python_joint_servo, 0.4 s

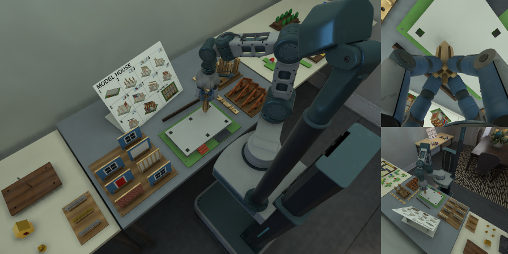R joints 63 -90 1 117 1 62 -64, 414 -9 980, 1 -1 -100, -1 100 -1, 18, tips 0 -18 157, 18 0 157, 0 19 157, -18 0 157. Torso joints 573. Base. Camera -113 533 1819, 43 -36 -82, -64 -76 0
arm.servo_j([1.094, -1.569, 0.021, 2.045, 0.021, 1.074, -1.120])
arm.gripper.move(0.018)
arm.move_thumb(0.000, -0.018, 0.157)
arm.move_index(0.018, 0.000, 0.157)
arm.move_middle(0.000, 0.019, 0.157)
arm.move_ring(-0.018, 0.000, 0.157)
torso.move(0.573)
base.move(0.000, 0.000, 0.000)

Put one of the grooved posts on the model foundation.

arm.servo_j([1.063, -1.843, 0.067, 2.000, 0.003, 1.077, -0.801])
arm.gripper.move(0.003)
arm.move_thumb(0.000, -0.009, 0.152)
arm.move_index(0.005, 0.000, 0.150)
arm.move_middle(0.000, 0.004, 0.149)
arm.move_ring(-0.004, 0.000, 0.149)
